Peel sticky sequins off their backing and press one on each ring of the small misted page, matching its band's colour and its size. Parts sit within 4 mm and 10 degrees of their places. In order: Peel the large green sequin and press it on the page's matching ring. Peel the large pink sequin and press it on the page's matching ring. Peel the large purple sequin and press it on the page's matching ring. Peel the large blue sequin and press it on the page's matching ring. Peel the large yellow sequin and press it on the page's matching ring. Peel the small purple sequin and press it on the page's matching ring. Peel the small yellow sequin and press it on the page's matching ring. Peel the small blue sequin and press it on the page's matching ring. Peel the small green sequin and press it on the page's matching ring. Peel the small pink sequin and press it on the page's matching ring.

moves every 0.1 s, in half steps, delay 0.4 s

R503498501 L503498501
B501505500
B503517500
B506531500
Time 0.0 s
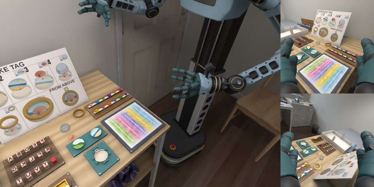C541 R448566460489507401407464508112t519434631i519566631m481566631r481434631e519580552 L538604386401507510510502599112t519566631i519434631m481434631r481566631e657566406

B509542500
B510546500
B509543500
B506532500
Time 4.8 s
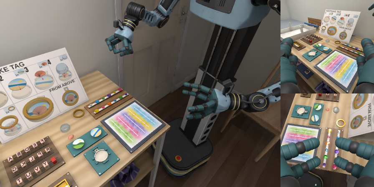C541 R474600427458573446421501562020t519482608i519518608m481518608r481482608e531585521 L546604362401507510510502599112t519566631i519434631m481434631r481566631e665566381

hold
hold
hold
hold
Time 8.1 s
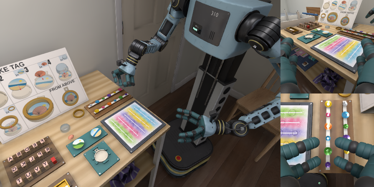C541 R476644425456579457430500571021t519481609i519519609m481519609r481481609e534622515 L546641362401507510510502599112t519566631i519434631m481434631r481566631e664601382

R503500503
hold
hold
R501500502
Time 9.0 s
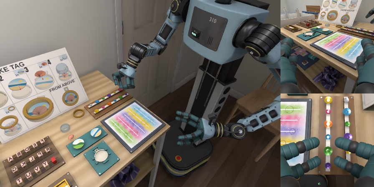C541 R477648426456579457430500571021t519481609i519519609m481519609r481481609e534628514 L546644362401507510510502599112t519566631i519434631m481434631r481566631e664606382

R491554495
R496548500
R500542500
R503532501
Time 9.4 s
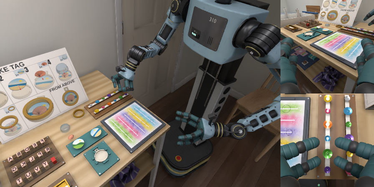C541 R475652424456579457430500571021t519481609i519519609m481519609r481481609e534628513 L546644362401507510510502599112t519566631i519434631m481434631r481566631e664606382

hold
hold
hold
hold
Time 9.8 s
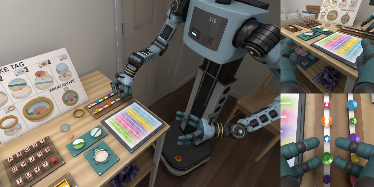C541 R474661423456579457431500572021t519481609i519519609m481519609r481481609e535628513 L546644362401507510510502599112t519566631i519434631m481434631r481566631e664606382

Rt500505500i500496501m500496501r500505501
hold
Rt500505500i500495500m500495500r500505500
Rt500505500i500495500m500495500r500505500
Rt500505500i500495500m500495500r500503500
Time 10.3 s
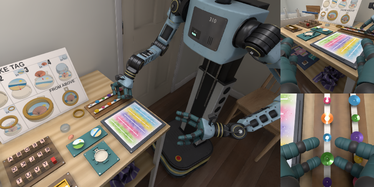C541 R474663423456579457430500572021t519482609i519519609m481519609r481481609e536629513 L546644362401507510510502599112t519566631i519434631m481434631r481566631e664606382

Rt500505500i500495500m500500499r500500499
R499502503t500505500i500495500m500500499
Rt500505500i500495500
Ri500495500
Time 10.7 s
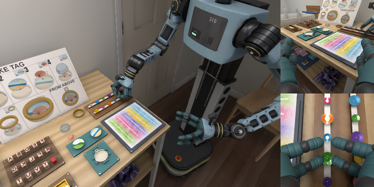C541 R474663423456579457430500572008t519488609i519513609m481515610r481486610e536629513 L546644362401507510510502599112t519566631i519434631m481434631r481566631e664606382

Rt500500499i500499499m500498499r500503499
Rt500500498i500499497m500497498r500503498
Rt500502498i500498497m500496498r500505498
R501496502t500502499
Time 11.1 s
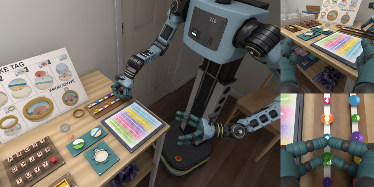C541 R474663423456579457430500572000t519494609i519508610m481514609r481485609e536629513 L546644362401507510510502599112t519566631i519434631m481434631r481566631e664606382

R501488502i500498499
R501482491
R500476468500496500500e479496476
R498480438500492500500
R496486406502486499500
R496494385502484499500
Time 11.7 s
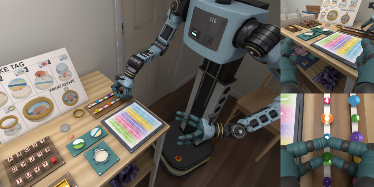C541 R474663423456579457431500572000t519494609i519507608m481514609r481485610e536629513 L546644362401507510510502599112t519566631i519434631m481434631r481566631e664606382

R495496374500482500500
R497498372500482500500
R497500372500482500500
R498504380500482500500 L502498504
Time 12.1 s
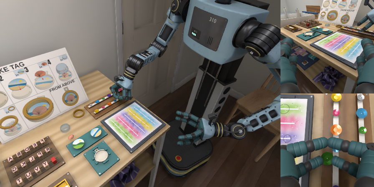C541 R473660415458579456428500569000t519494609i519507608m481514609r481485610e532628505 L546644362401507510510502599112t519566631i519434631m481434631r481566631e664606382

R499510399500484500500
R501514428
R501518461497494499500
R501518487
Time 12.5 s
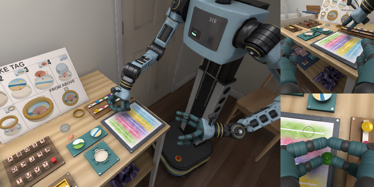C541 R473660392463580453421500562000t519494609i519507608m481514609r481485610e527623487 L546644362401507510510502599112t519566631i519434631m481434631r481566631e665606382

hold
hold
hold
R501500502
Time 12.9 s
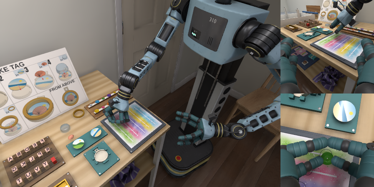C541 R473663378467581451417500556000t519494609i519507608m481514609r481485610e525617474 L546644362401507510510502599112t519566631i519434631m481434631r481566631e665606382

Rt500501499
hold
hold
R501502502
R501504502
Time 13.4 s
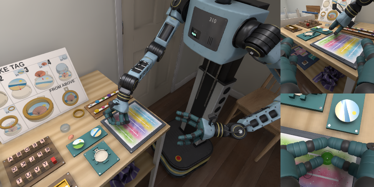C541 R473664377467580450417500555000t519494609i519507608m481514609r481485610e525617473 L546644362401507510510502599112t519566631i519434631m481434631r481566631e665606382

R500508500
R501508502
hold
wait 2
Rt500499500i500499499m500496498r500504498
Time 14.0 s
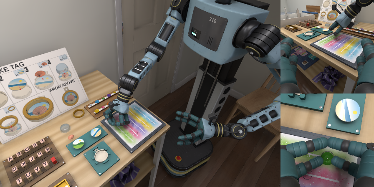C541 R473665377467580450417500555000t519494608i519507608m481514609r481485610e525616473 L546644362401507510510502599112t519566631i519434631m481434631r481566631e665606382

R500502504t500494500i500504500m500499499r500501499
Rt500489501i500510501m500503500r500497500
R500500504t500488501i500511501m500504500r500496500
R501486502m500505500r500496500
R500472506t500497500i500504500m500503500r500496500e492500508
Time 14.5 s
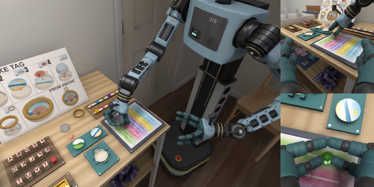C541 R473665377467580450417500555000t519494609i519508608m481514609r481485610e525616473 L546644362401507510510502599112t519566631i519434631m481434631r481566631e665606382

R501464523501504502500m500501500r500499500e493510525
R501468549501508502500
R501478580500512500500
R499488602498516501500
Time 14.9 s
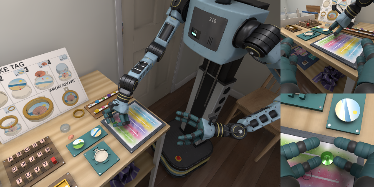C541 R473665377467580450417500555020t519481610i519518609m481518609r481482609e525616473 L546644362401507510510502599112t519566631i519434631m481434631r481566631e665606382

R499496617498518501500
R499500622500520500500
R499500624500520500500e524526594
R499500624500520500500e524518594
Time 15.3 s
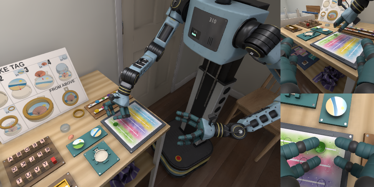C541 R472660386464580452420500559021t519481609i519519609m481519609r481481609e525620480 L546644362401507510510502599112t519566631i519434631m481434631r481566631e665606382

R499500624500520500500
R499500624500520500500
R499502624500520500500
R499504622502520499500
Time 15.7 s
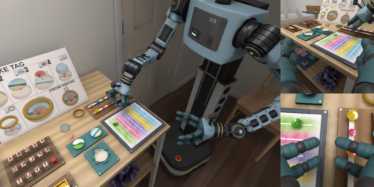C541 R472659406459579455427500568021t519481609i519519609m481519609r481481609e529626496 L546644362401507510510502599112t519566631i519434631m481434631r481566631e665606382

R499504607502518499500
R498506585503514501500e523492562
R501516554e514494540
R500524526e510496520
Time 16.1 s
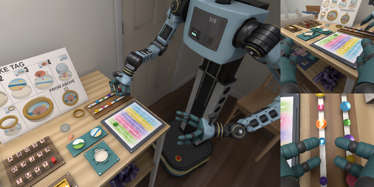C541 R471659427454579460435501576021t519481609i519519609m481519609r481481609e534628512 L546644362401507510510502599112t519566631i519434631m481434631r481566631e665606382

R501520508500502500500e507500506
R501510502
R501504502
hold
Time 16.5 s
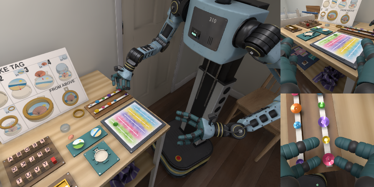C541 R471661440451579464441500580021t519481609i519519609m481519609r481481609e539627523 L546644362401507510510502599112t519566631i519434631m481434631r481566631e664606382

hold
hold
Rt500505500i500495500m500495500r500505500
hold
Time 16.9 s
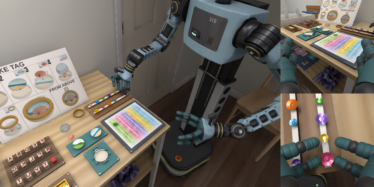C541 R471663441451579464441500581021t519481609i519519609m481519609r481481609e540627524 L546644362401507510510502599112t519566631i519434631m481434631r481566631e664606382

Rt500505500i500495500m500495500r500505500
Rt500505500i500495500m500495500r500505500
Rt500505500i500495500m500495500r500500499
Rt500505500i500495500m500500499r500500499
Rt500505500i500495500m500500499
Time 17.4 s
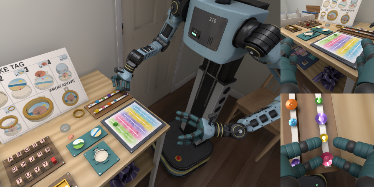C541 R471663441451580464441500581013t519486609i519515609m481515609r481485609e540627524 L546644362401507510510502599112t519566631i519434631m481434631r481566631e665606382

Rt500505500i500495500
Rt500500499i500499499m500499499r500501499
Rt500501498i500498498m500496498r500504498
Rt500500498i500499498r500503498
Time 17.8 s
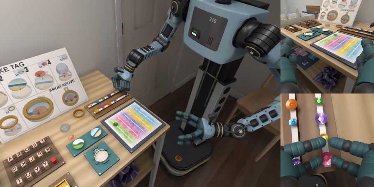C541 R471663441451580464441500581002t519491609i519510609m481513610r481484610e539627524 L546644362401507510510502599112t519566631i519434631m481434631r481566631e665606382

Rt500502498i500496497m500494497r500506497
R501494502
R501488502t500501500i500500499m500497498r500503498
R504480490500498500500
R512478467500494500500
R521480437500488500500
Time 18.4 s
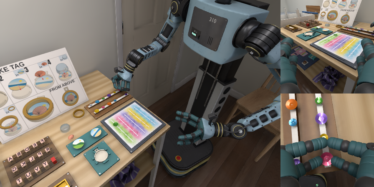C541 R471663441451580464441500581000t519494608i519507608m481514609r481485609e539627524 L546644362401507510510502599112t519566631i519434631m481434631r481566631e665606382

R531488407500480500500
R538494387500476500500e479508429
R541498379500474500500e477504423
R543498378500474500500e480500420
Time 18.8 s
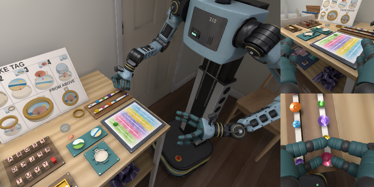C541 R471661439451580464440500580000t519494608i519508608m481514609r481485609e539627523 L546644362401507510510502599112t519566631i519434631m481434631r481566631e665606382

R543498378500474500500e483496416
R544498378497474499500e484492414
R543498378497474499500e486488413
R543498378497474499500e487484410
